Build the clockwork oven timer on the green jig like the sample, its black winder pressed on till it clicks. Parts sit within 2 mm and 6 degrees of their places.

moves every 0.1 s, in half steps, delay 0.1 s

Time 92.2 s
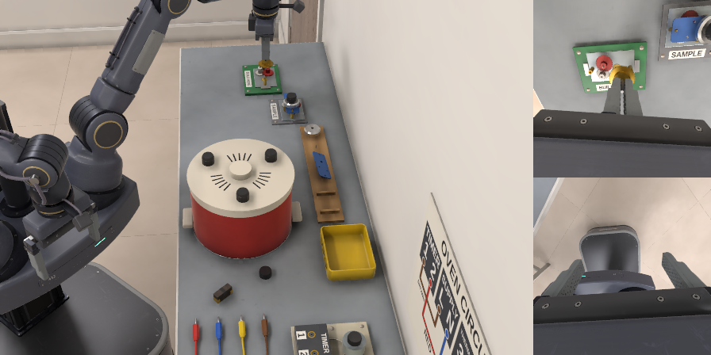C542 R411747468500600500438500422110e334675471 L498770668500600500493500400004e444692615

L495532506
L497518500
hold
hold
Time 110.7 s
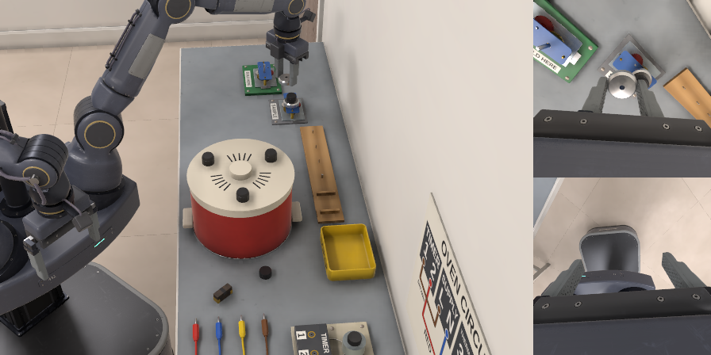C542 R411747468500600500438500422110e334675471 L510769646500600500569500427041e447689606

L450496591503498500500
L457500579
L464506564500498500500
L475510544
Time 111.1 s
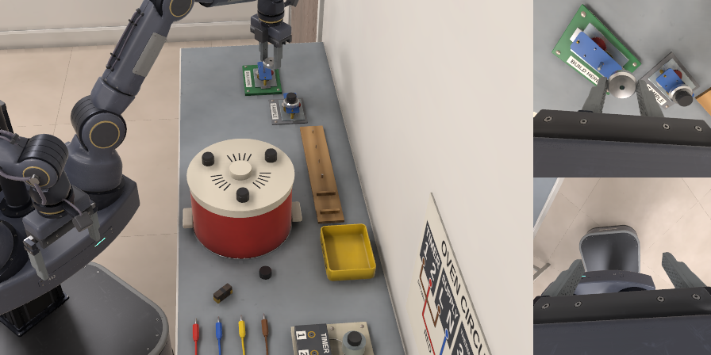C542 R411747468500600500438500422110e334675471 L502769662500600500569500428041e446691610

L483514527
L490510512
hold
hold
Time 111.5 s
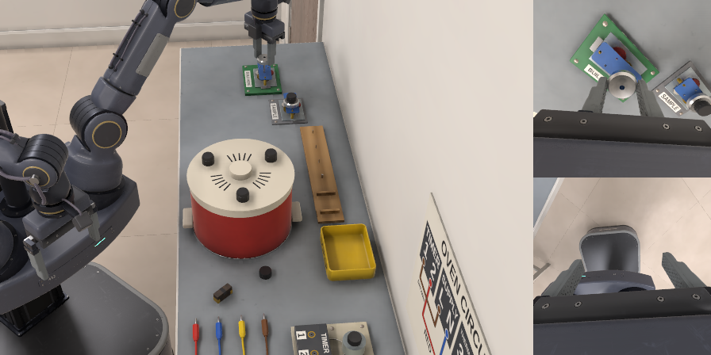C542 R411747468500600500438500422110e334675471 L498772669500600500570500428041e447693613

hold
L498500499
L498504499
L498508499
L498508499
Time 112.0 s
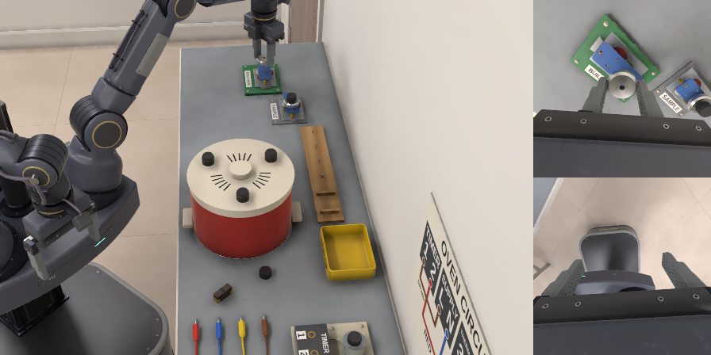C542 R411747468500600500438500422110e334675471 L498773669500600500570500428041e447693613

L497508500
L497512500
L497516500
L498518499
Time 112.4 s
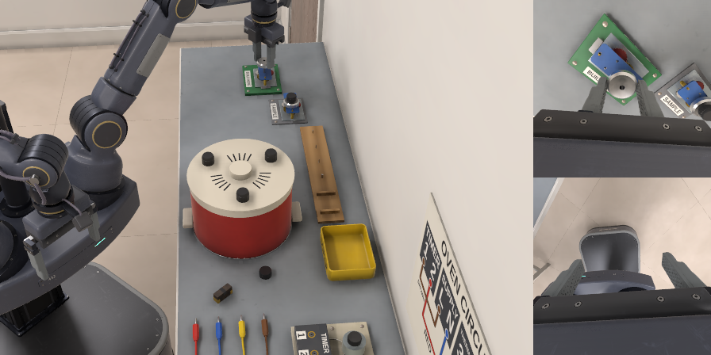C542 R411747468500600500438500422110e334675471 L498775669500600500570500428041e448694613

L498516499
L498514499
L496510499
L497506500
